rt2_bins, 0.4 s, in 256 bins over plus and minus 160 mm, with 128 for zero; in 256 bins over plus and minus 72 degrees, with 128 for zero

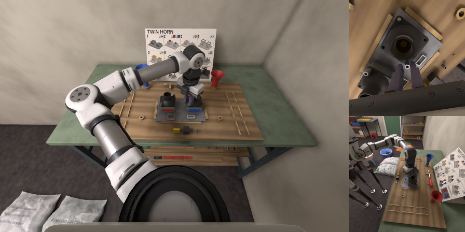R 688 -67 960, 0 0 -100, -67 -74 0, 16. Base. Head 0 52. Camera 245 0 1423, 61 0 -79, 0 -100 0

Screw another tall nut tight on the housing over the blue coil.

0 128 128 130 128 128 182 217 128 128 128 128 128
